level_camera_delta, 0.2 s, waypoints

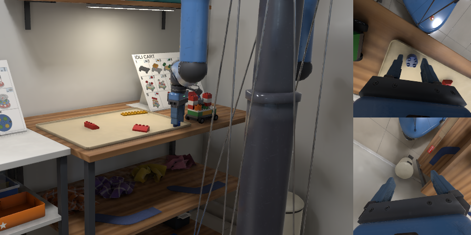R 457 352 1887, 0 100 0, -100 0 -1, 94. L 23 455 1744, 0 100 -1, -44 0 -90, 48. Base. Camera 487, 1 25 97, 100 -4 0

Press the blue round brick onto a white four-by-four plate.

R500500500500499500500 L500504500500501500460 B500500500
